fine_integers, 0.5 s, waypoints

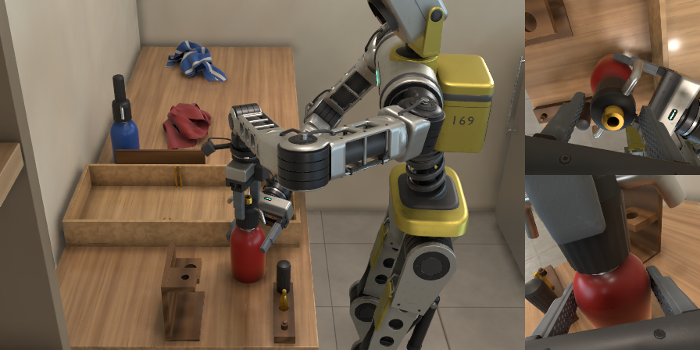R 384 175 94, 40 84 -36, 90 -43 0, 79. L 383 176 193, 0 0 -100, -34 -94 0, 66. Base. Camera 241 1470 1070, 7 -85 -52, -100 -9 0
38382,17490,9404,-18519,-11703,-12617,7937,38335,17594,19283,30914,-5430,-34,6571,0,0,0

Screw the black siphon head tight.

38353,17475,9470,-18527,-11679,-12653,7000,38310,17589,18477,31253,-2960,30,4371,-17,-2,0
